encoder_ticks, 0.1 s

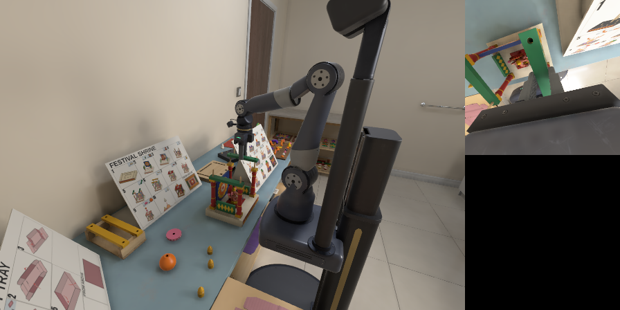R joints 14 0 109 0 71 -14, 332 -69 235, 0 0 -100, 0 -100 0, 25. Torso joints 477. Base. Camera -4 801 632, 37 -84 -39, -91 -42 3
2212,2050,3286,2050,2853,1884,25,477,0,0,2048

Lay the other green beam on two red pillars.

2211,2064,3308,2050,2817,1884,2,477,0,0,2048
